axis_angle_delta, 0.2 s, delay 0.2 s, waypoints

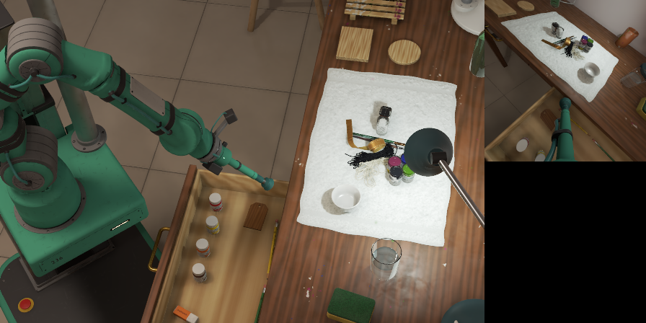R 290 472 158, 26 54 -80, 94 6 35, 40. Camera 1255 -98 1787, -52 27 -81, 54 84 -7

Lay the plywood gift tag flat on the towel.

position: -1.8 -1.7 -3.4; rotation: -0.87 0.50 0.03 6.5
